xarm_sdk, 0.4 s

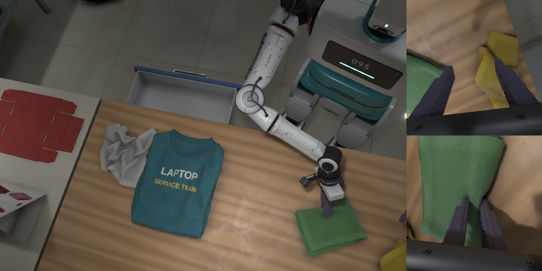R 448 156 824, 35 35 -87, -61 -62 -49, 18. L 382 375 974, 11 9 -99, 2 100 9, 68. Base. Camera 742 -12 2072, -22 -27 -94, -55 83 -10
right.set_servo_cartesian([447.6, 156.3, 824.3, -150.5, -0.1, -44.6])
right.set_gripper_position(120)
left.set_servo_cartesian([382.3, 375.0, 973.8, 174.7, 6.0, 178.5])
left.set_gripper_position(454)
base.move(0.0, 0.0, 0.0)

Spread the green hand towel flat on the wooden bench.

right.set_servo_cartesian([450.1, 158.4, 823.8, -149.6, -0.3, -44.2])
right.set_gripper_position(53)
left.set_servo_cartesian([382.6, 375.2, 974.0, 174.7, 6.1, 178.6])
base.move(-0.1, 0.0, 0.0)
